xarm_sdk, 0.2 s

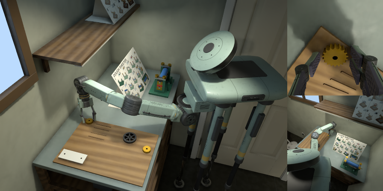R 812 -117 33, -8 28 -96, -96 -27 0, 56. Base. Camera 653 1026 1082, -13 -78 -61, -99 14 3
arm.set_servo_cartesian([811.7, -116.6, 33.4, 179.9, 17.1, -74.5])
arm.set_gripper_position(399)
base.move(0.0, 0.0, 0.0)

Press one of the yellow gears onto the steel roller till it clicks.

arm.set_servo_cartesian([811.8, -117.3, 33.5, 179.9, 17.1, -74.5])
arm.set_gripper_position(236)
base.move(0.1, -0.2, 0.0)
